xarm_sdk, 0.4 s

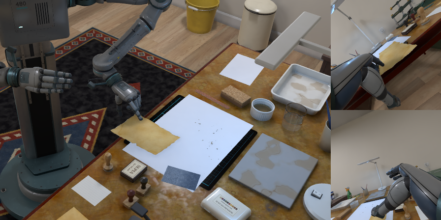R 471 19 266, 7 96 -28, 85 8 51, 93, tips 15 -10 122, 21 103 119, 4 105 123, -13 105 119, -28 101 98. L 426 268 -6, 32 13 -94, -85 -41 -34, 64, tips 15 10 122, 15 -102 119, 6 -36 87, -9 -32 79, -18 -33 70. Camera 1628 -213 1104, -68 36 -64, 41 91 7
right.set_servo_cartesian([471.0, 18.6, 266.4, 118.3, -54.4, 152.1])
right.set_gripper_position(850)
right.move_thumb(14.8, -9.7, 122.0)
right.move_index(21.3, 103.4, 119.1)
right.move_middle(3.9, 105.1, 122.9)
right.move_ring(-12.6, 105.4, 119.5)
right.move_little(-28.4, 101.5, 98.4)
left.set_servo_cartesian([426.2, 268.0, -6.0, -159.9, -1.0, -64.6])
left.set_gripper_position(584)
left.move_thumb(15.0, 9.9, 122.0)
left.move_index(15.3, -102.1, 118.9)
left.move_middle(6.5, -36.1, 86.6)
left.move_ring(-8.9, -31.6, 78.8)
left.move_little(-18.2, -32.5, 70.3)

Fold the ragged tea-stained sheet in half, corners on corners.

right.set_servo_cartesian([471.0, 18.4, 266.4, 118.4, -54.4, 152.0])
left.set_servo_cartesian([425.9, 261.1, 12.9, -155.9, -0.7, -65.2])
left.set_gripper_position(588)
left.move_thumb(15.0, 9.8, 122.0)
left.move_index(15.3, -103.1, 118.9)
left.move_middle(6.5, -36.0, 86.5)
left.move_ring(-8.9, -31.4, 78.2)
left.move_little(-17.7, -32.7, 70.5)
